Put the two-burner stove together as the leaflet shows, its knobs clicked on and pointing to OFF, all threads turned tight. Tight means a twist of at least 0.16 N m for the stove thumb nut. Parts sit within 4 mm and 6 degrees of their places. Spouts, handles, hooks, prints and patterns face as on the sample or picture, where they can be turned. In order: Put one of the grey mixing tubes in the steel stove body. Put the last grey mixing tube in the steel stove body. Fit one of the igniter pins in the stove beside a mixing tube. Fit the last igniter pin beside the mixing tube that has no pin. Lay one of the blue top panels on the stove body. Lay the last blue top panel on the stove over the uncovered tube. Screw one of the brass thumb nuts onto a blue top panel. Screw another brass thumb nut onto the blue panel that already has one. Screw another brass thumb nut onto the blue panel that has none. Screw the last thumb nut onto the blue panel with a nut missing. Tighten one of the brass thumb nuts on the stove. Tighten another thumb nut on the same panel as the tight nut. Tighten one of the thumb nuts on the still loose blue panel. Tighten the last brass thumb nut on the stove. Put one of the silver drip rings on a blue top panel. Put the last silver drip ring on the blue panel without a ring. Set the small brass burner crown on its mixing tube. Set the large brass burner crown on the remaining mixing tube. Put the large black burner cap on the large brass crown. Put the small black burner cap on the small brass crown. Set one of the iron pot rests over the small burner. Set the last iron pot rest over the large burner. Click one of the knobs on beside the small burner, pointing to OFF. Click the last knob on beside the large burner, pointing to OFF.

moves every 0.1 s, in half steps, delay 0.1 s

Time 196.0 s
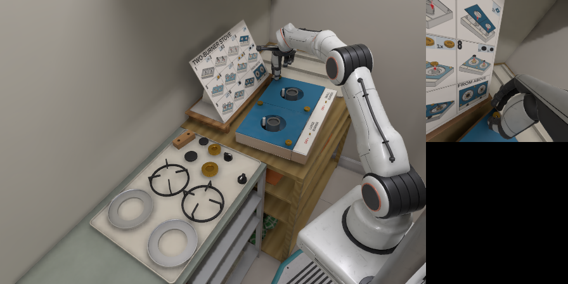C544 R560708572500600501509499600027t522543676i534591678m509591678r486557594l470556584e584617442

hold
hold
hold
hold
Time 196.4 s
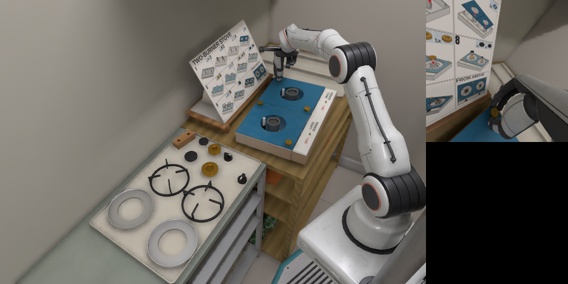C544 R561709572500600500509500600027t521542676i534591678m509591678r486557594l470556584e585615441

R502496498
hold
R502496498
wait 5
R500482498
R500468498
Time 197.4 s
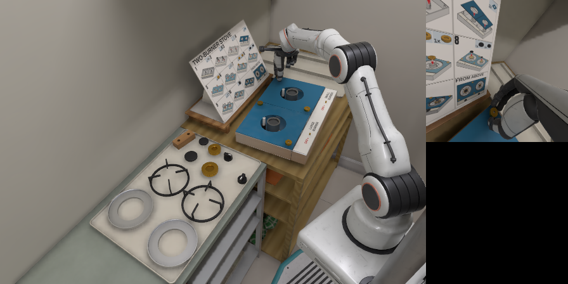C544 R561708572500600500509500600027t521542676i534591678m509591678r486557594l470556584e585615441

R500462498
R502470498
R500482498
R500492498
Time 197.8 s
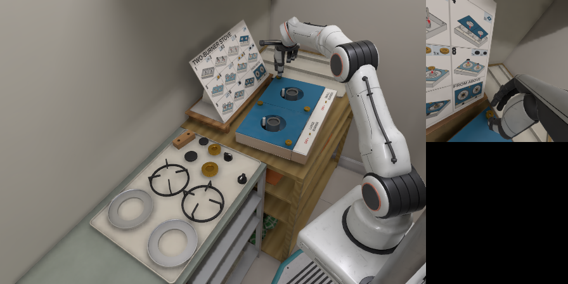C544 R561702572500600500509500600027t521542677i534591678m509591678r486557594l470556584e585614440

hold
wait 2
Rt500494502i500508502m499496497
Rt499476504i497527504m498479480
Rt500461502i492544501m498474456
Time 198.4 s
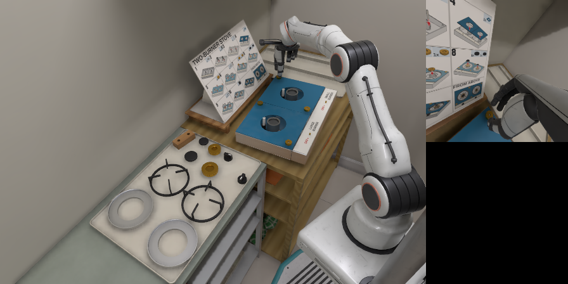C544 R561701572500600500509500600033t521538678i534596680m509587675r486557594l470556584e585613440

Rt501456498i493544496m500479442
Rt501465495i492529494m501493454
Rm502500477
Rm501501491
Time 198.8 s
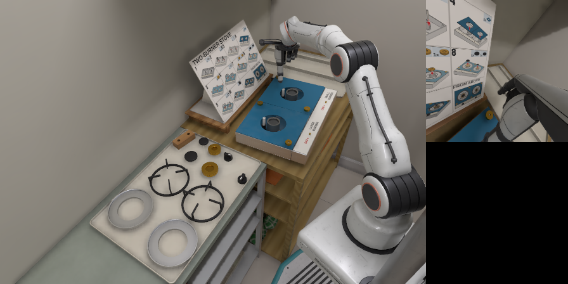C544 R561701572500600500509500600090t522492677i525645678m508561615r486557594l470556584e585613440

Ri499500500
Rt500507501i499497501
R500496498500496500500t500513502i499492502
R500494498500492500500t500515501i500489502
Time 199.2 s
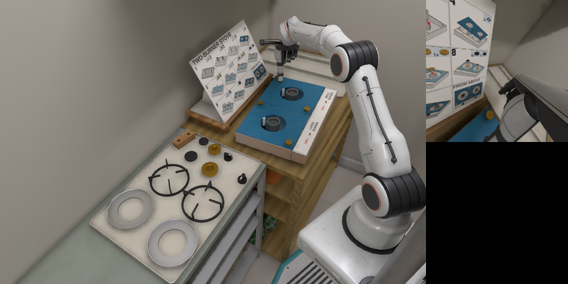C544 R561701572500600500509500600094t522489676i522647677m509562606r486557594l470556584e585613440

R502492498500488500500t500512500i500489501
R502490498502486500500t500510500i500489500
R502490498502482500500t499511500i499490500
R502490498500478500500t500513500i500490500
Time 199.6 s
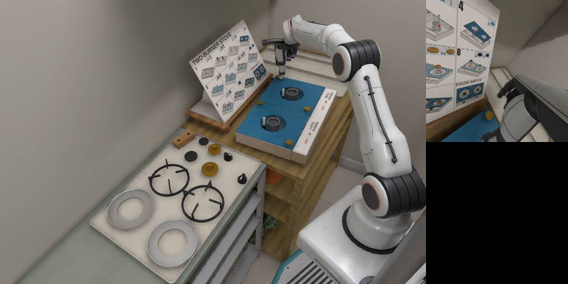C544 R561700572501600500499500600070t522505677i522630679m509562606r486557594l470556584e586613439

R502492502500476502500t500511500i500491500
R502494502500472502500t500509499i500491499
R502502502500468500500t500508494i500491499
R504510502500466500500t500509487i500489492
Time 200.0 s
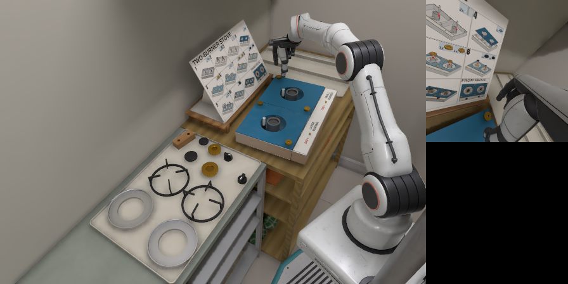C544 R561699572501600500479500598050t521519676i521618678m509562606r486557594l470556584e589613440

R502514500500464502500t501508485i501488484
R502514498500464502500t500503492i502488481
R502512498500464502500t501505490i502490487
R500514498500466502500t502508493i501497495
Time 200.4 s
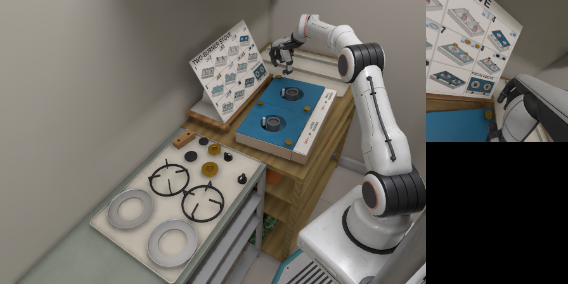C544 R562702573502600500456500590033t522529662i523603662m509562606r486557594l470556584e592618444

R500512500500468502500t501505494i500498499
R500510498498472502500i500498500
R502508498498476502500
R502508498500482502500t500501500
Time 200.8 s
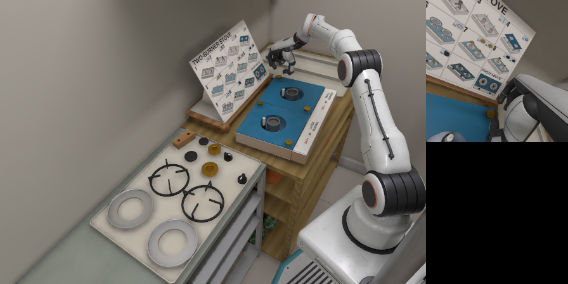C544 R562705573501600500434501575024t523534654i524597657m509562606r486557594l470556584e595625448

R502506498500486502500t500502500i500499499
R500504496500486500500t501504500i501497499m500500498r500500498l500500499
R500502496500488500500t500502500i500499500m500499500r499500500l500500501
R500502498500490502500l500500501
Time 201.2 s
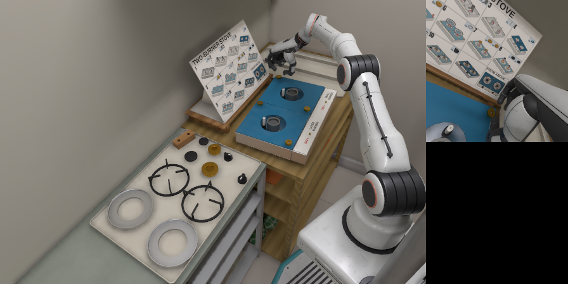C544 R562707573501600501425500566020t524537654i524595656m509562605r486557593l470556584e596631451

Rm500500501r500500501
R500500496498498500500i500501500
R498496496
hold
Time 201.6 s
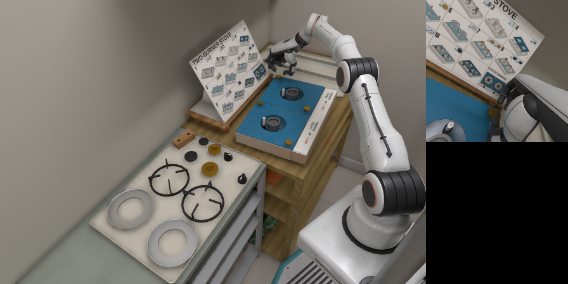C544 R562708573500600500423500564020t523537654i524596656m509562605r486557594l469556585e596634453

hold
hold
hold
R500510498
R500524498
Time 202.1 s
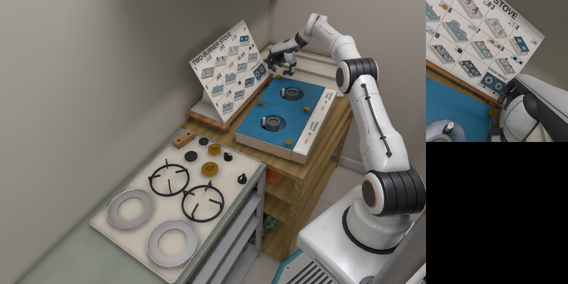C544 R562708573500600500423500564021t523537654i524596656m509562606r486557594l469556585e596634453

R500530498
R500522496
R500510496
hold
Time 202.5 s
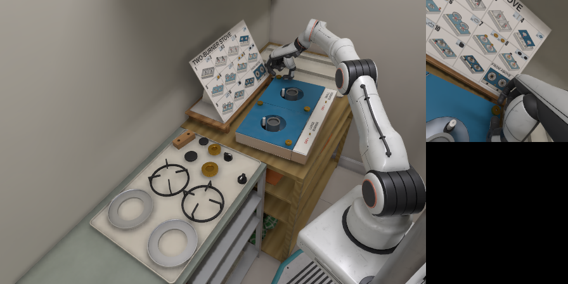C544 R562714573500600499423501564021t523537654i524596656m509562606r486557594l469556585e596636453

hold
R500498498
hold
hold
hold
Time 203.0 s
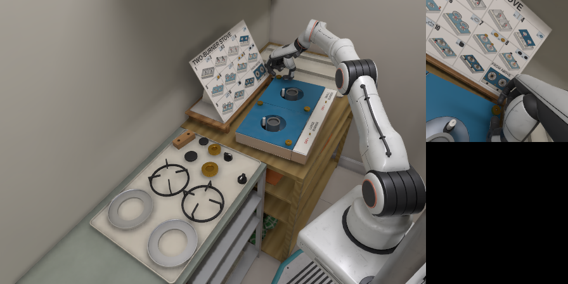C544 R562714573500600500423500564021t523537654i524596656m509562606r486557594l469556585e596636453

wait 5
R500500496t501506500i501494500
R500504496502502500500t501511500i501489500
R500502498502504500500t500502499i500498499l501500499
R498498498500506500500t501508497i501493496m500500497r500501497l501500497
R500496496500522500500t500499499i501495498m500500499r500500499l501500499
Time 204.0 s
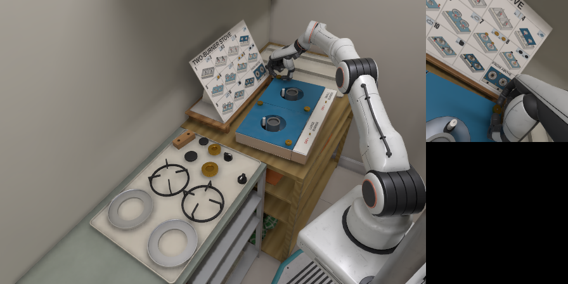C544 R562715573500600500424500565010t524545654i525589656m509562605r486557594l470556585e596634453

R500498496500538500500t501508497i502487496m500500497r500501497l500500498
R500496496502548500500t502515493i503481492m500500495r500500496l500500496
R502498496502552498500t503519492i504480490l501501496
R502498494500550498500t503521491i504478489m500500495r500500496l501501496
